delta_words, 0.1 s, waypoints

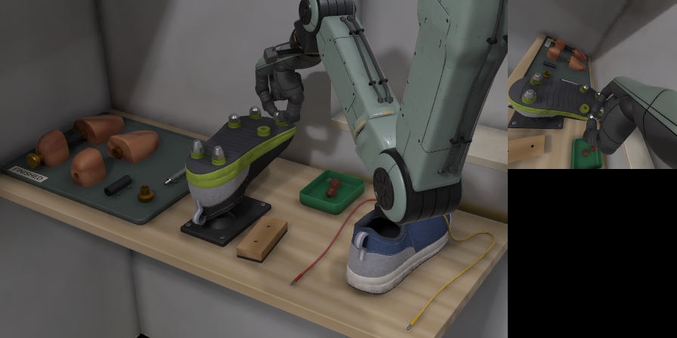R 20 658 1364, 0 100 -1, -48 1 88, 5, tips 22 38 128, 25 71 130, 8 54 76, -14 51 67. Camera 1647, -2 49 87, 100 4 0

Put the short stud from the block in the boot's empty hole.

R left 11 up 11 away 37 ccw 5 close 5t501504499i501495498m500500500r500499500
